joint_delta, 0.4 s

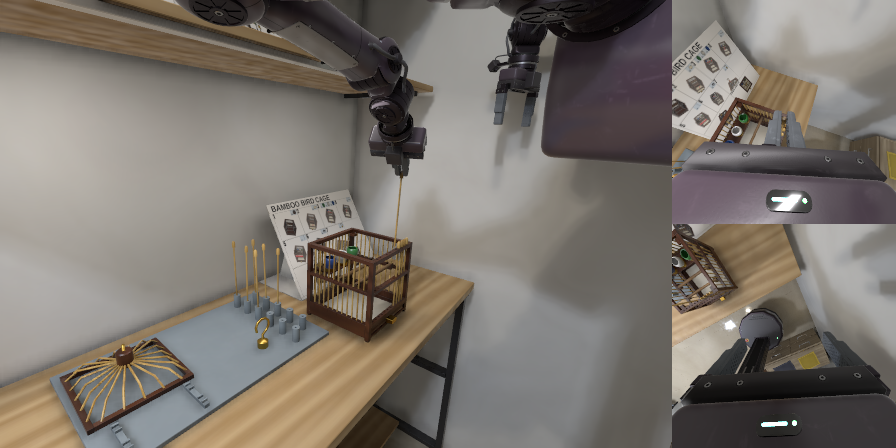R joints -17 139 23 111 -68 41 138, 439 -313 528, 0 0 -100, 0 -100 0, 110. L joints 90 54 -101 126 -32 -18 97, 480 17 405, 46 -59 -66, -79 -61 0, 7. Torso joints 945. Base. Camera -112 544 487, 83 -50 -27, -51 -86 4

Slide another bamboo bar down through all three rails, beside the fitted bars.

L490490497494509491494497 B500500500
